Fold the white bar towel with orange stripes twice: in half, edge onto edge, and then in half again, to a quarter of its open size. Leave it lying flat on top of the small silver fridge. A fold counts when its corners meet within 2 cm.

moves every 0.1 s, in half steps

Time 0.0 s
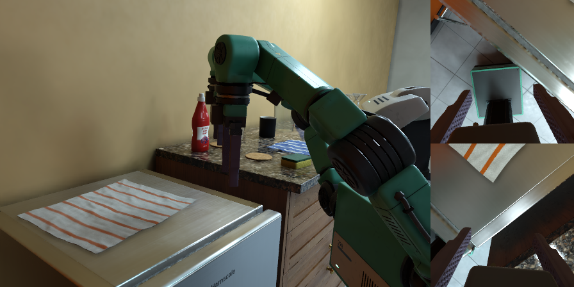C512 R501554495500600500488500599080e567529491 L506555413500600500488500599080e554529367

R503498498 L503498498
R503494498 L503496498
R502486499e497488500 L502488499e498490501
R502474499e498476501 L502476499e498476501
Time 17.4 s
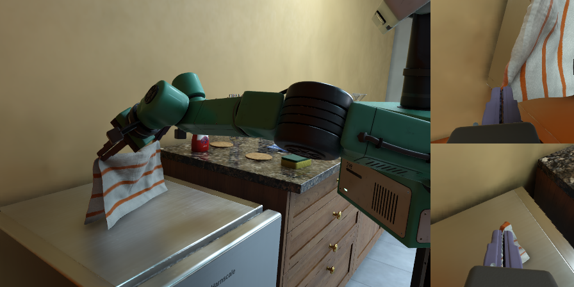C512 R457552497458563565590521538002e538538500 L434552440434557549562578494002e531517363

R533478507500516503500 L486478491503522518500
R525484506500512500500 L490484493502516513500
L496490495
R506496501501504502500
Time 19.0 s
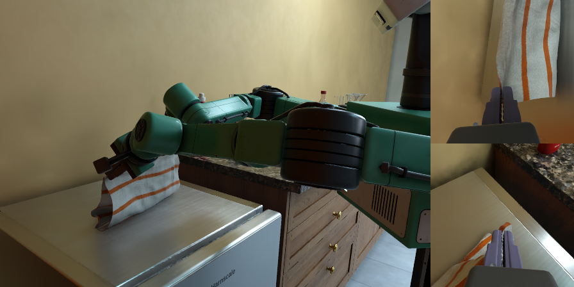C512 R471564493489570571599501515002e536525498 L442563434447554566559579484002e530523347

R571564474499524468500e484456472 L569566465502516486500
R573564470500522467500e477474467 L571566464500516487500
R573564470500522467500e473488465 L571566464500518487500
R571566468500522467500e472498463 L571568461500518487500
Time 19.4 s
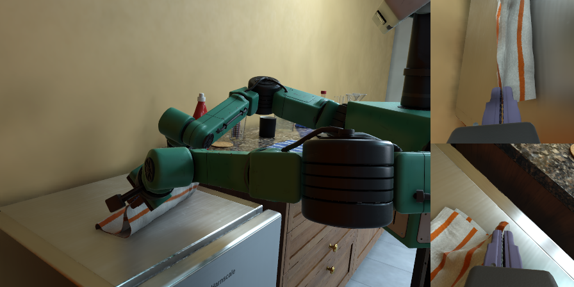C512 R485577487515569571598478500002e532519492 L456577427460556572563574477002e533528334

R573566467502522466500e471508462 L571566461500518487500
R576564468503520468500e472516463 L574562462500518487500
R579554465504518472500e478518471 L577554462499516488500
R579544465502516476500e483516478 L578544461498512491500
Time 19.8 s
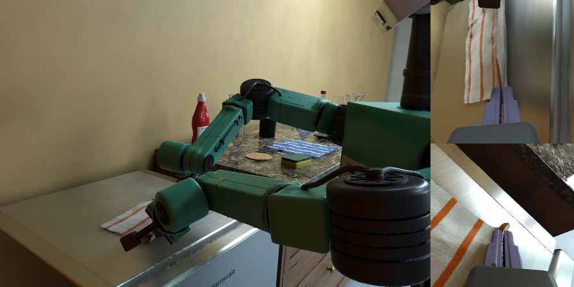C512 R500590479539562569590459487002e527521485 L471589420474558577566569470002e538535324

R570530470500510483500e490504483 L569528465500508493500
R554516479500506490500e494492485 L553516475499506496500
R532506489501504494500e496490488 L532506486
Re497496492
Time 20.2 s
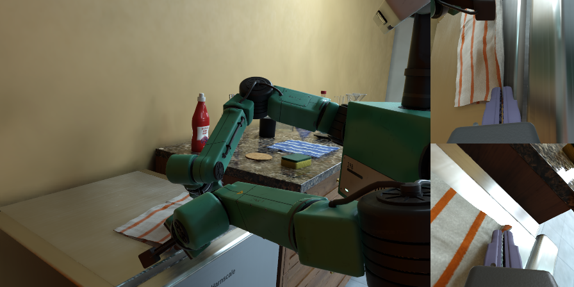C512 R509593475545559567587453483002e526520482 L480592415478559578566568468002e543536317

R504502502
hold
hold
hold
R504500502500500500511 L502498496499500498511
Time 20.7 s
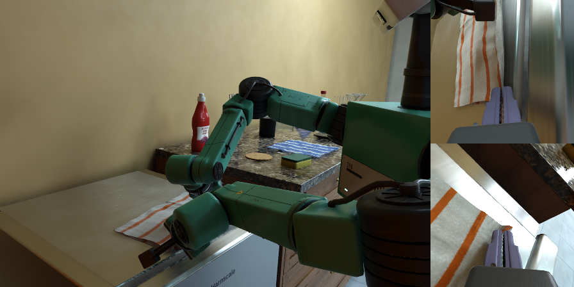C512 R509593475545559567586453483002e526520482 L480593415478559578566568467002e543536317

hold
L502500499
hold
R506496498 L507496500
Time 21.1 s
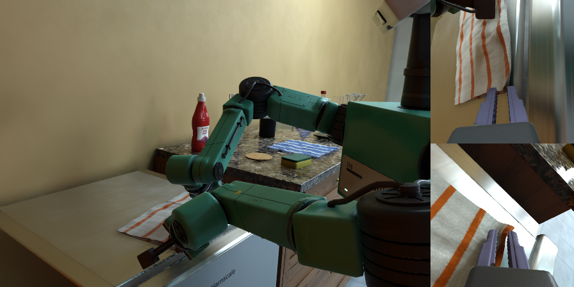C512 R509593476545559567586453483013e526520483 L480593415478559577566567467013e543536317

R520480490 L520478493500500497500
R531462484498498501523e510464500 L533460487499498496523
R518452484495492504500e513458500 L536452495495486494500
R495450486491482504500e515466506 L532454509493474490500
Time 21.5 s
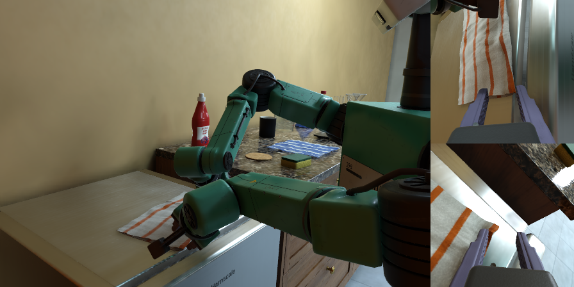C512 R512588473544560567587453485036e528514483 L484587413478560577568566468036e546530313

R477462490486476505500e513478508 L526466518492470486500
R467474493484474505500 L522478523494466485500
R464482492484474505500 L518486524494464485500
R466484491485474506500 L517488522496464485500
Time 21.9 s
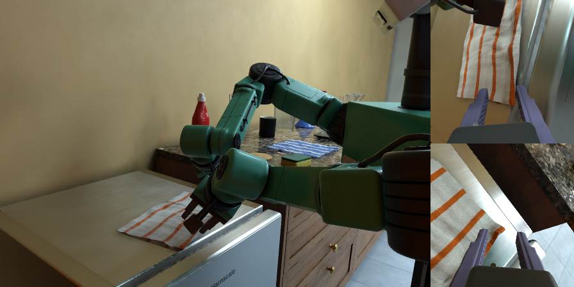C512 R506580471528569566590457508036e531510486 L489581418466568565581556484036e545525315

R466486491485474506500 L517490520498464484500
R466486491484476505500 L518490521498464484500
R466488491482476503500 L518492521500464483500
R467488493482474503500 L518492521500464483500
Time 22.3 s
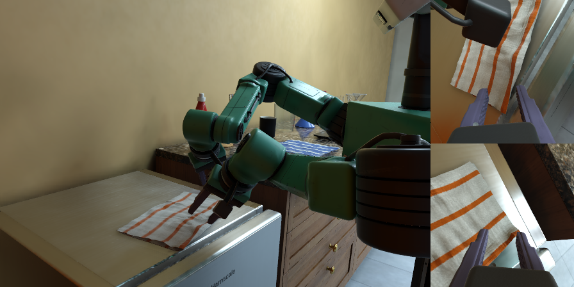C512 R498578469514578561588462529036e534509489 L493579422459574554589546505036e541526320

R466486491484474505500 L518492521502466483500e479488536
R466486491484476505500 L518490521504466485500
R466486491482476503500 L518490521504464485500
R464486492481476502500 L518492521505464484500
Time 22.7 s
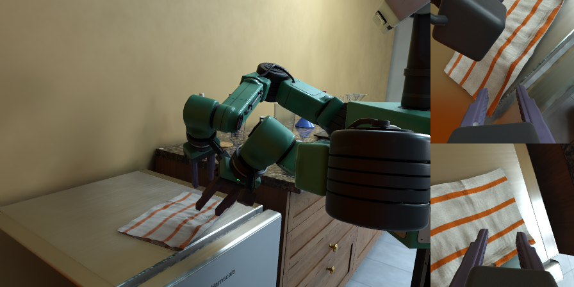C512 R491575467501585552581469549036e537510493 L496577427455578544589535529036e536524327

R464486492481476502500 L518492521506466485500
R466488491481476502500 L518492521508466487500
R466486491481476502500 L518490521510464487500
R464486489481476502500 L520490520510464487500
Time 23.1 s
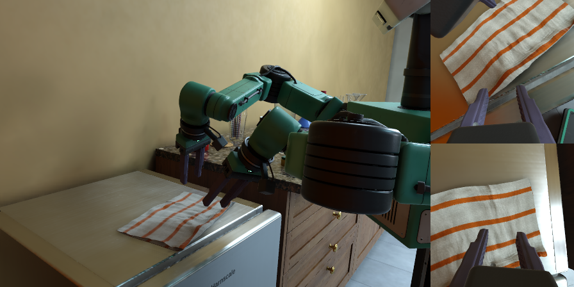C512 R483573466492592539571478567036e539511496 L500576432453580536581523553036e533524335

R464486489480476500500e506498505 L520492520512464489500
R464486489480476500500 L518492521512466489500
R464486489482478499500 L518490521513466490500
R464486489482478499500 L518490521514464492500
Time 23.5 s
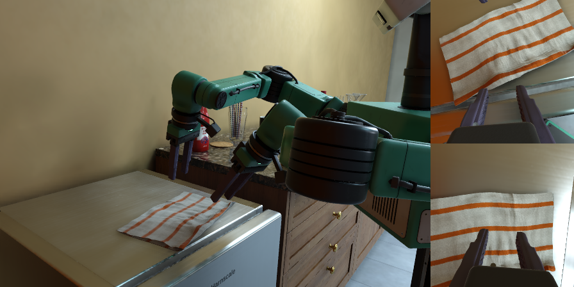C512 R474570464487596524559488580036e540511497 L503574436451582531566512574036e531524343

R464486489480478497500 L520490520514466495500e495496536
R468486491480480497500 L519490518514468495500
R476490491486484498500 L514492515510474497500
R481492492490488500500 L511494512509480498500
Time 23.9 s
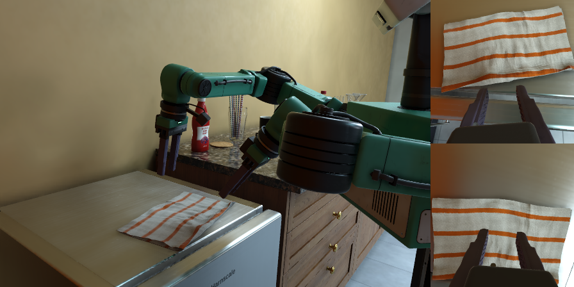C512 R467568462488599509546498589036e539512496 L507573441447581526547502588036e530524351

R491494494494494499500
hold
hold
R502498499
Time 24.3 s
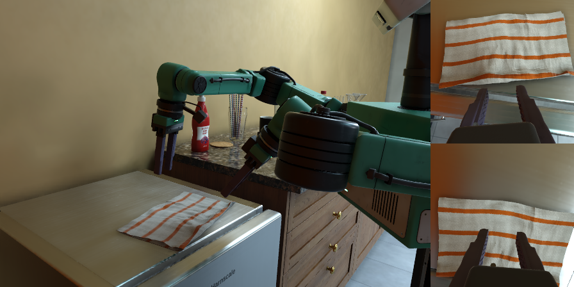C512 R466567462488599506544500590036e538512496 L507572441447581526543500590036e530524352

hold
R502502499 L500502500
R500520503 L489514506500500497500
R495542506500502500500 L475530514499502496500
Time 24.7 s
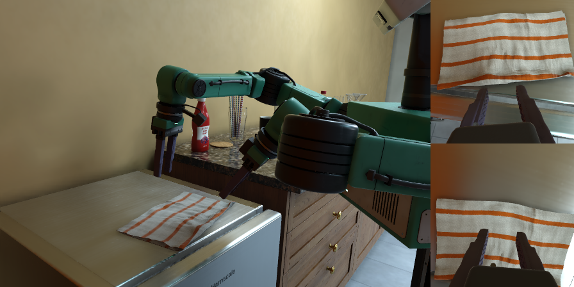C512 R466570462488599506544500590036e538513496 L505574442448581526543500590036e530525353

R488566511500504500500 L460550523497504492500
R485582516501504502500e489522498 L450562530496504491500
R486586515501504502500e490520497 L453566528497504492500
R491578512 L463562521496504495500
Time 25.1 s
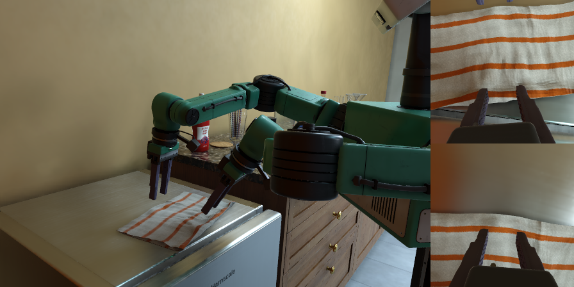C512 R462588466488599507547499589036e536517496 L495588448453585524546500589036e529531359

R496560505 L478550511
R500540500 L494536505502502499500
R503518498 L500520500
R503504498
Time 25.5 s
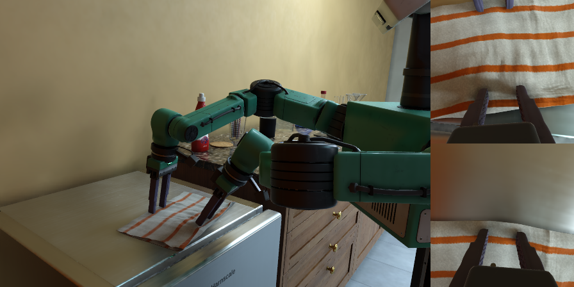C512 R462595466488599507547500588036e534521495 L493595450455586525547499588036e529535361

hold
hold
R502500499 L502500499
R503502498 L502502499
R503504498 L502504499
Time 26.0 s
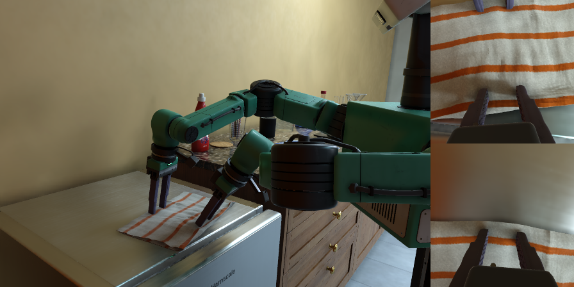C512 R462596466488599507547500589036e534521495 L493595450455586525547499588036e529535361

R504504499 L502504499
R504506499 L502506499
R504508499
L500506500
